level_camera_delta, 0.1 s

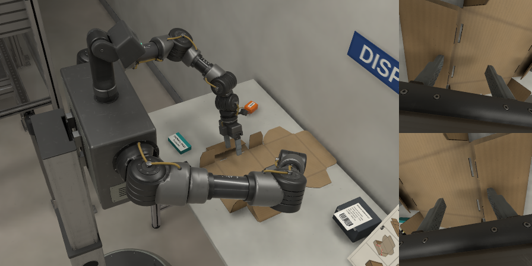R 299 1329 1028, -18 92 34, 43 39 -81, 77. L 187 1329 1234, 18 92 -35, 43 -39 -81, 77. Base. Camera 2260, 3 71 70, 100 -4 0

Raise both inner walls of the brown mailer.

R509481480490500494509 L490480519510500505509 B500500500
